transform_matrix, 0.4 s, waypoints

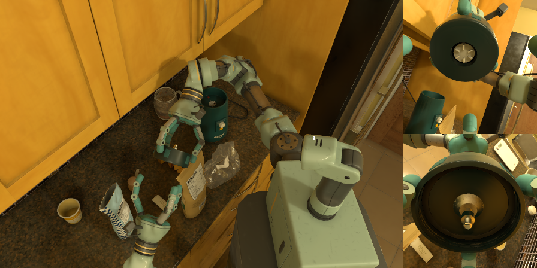R 377 -212 1326, 35 77 -53, 94 -32 15, 97, tips 0 -59 147, 50 28 147, -47 26 147. L 403 -126 1283, -32 -80 51, -42 61 68, 123, tips 0 70 147, 60 -35 146, -60 -35 146. Base. Camera 332 348 2105, -4 -62 -78, -100 5 1
right matrix: 0.050 0.936 0.349 0.377 0.551 -0.317 0.772 -0.212 0.833 0.154 -0.531 1.326; gripper: 0.097; thumb: 0.000 -0.059 0.147; index: 0.050 0.028 0.147; middle: -0.047 0.026 0.147
left matrix: 0.851 -0.417 -0.320 0.403 -0.003 0.606 -0.796 -0.126 0.525 0.678 0.514 1.283; gripper: 0.123; thumb: 0.000 0.070 0.147; index: 0.060 -0.035 0.146; middle: -0.060 -0.035 0.146
base: 0.000 0.000 0.000

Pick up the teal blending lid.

right matrix: 0.081 0.944 0.319 0.369 0.533 -0.312 0.786 -0.207 0.842 0.106 -0.529 1.334; gripper: 0.083; thumb: 0.000 -0.034 0.145; index: 0.023 0.009 0.143; middle: -0.021 0.007 0.142
left matrix: 0.859 -0.402 -0.317 0.402 -0.007 0.610 -0.793 -0.128 0.512 0.683 0.521 1.281; thumb: 0.000 0.070 0.146; index: 0.061 -0.035 0.146; middle: -0.061 -0.035 0.146
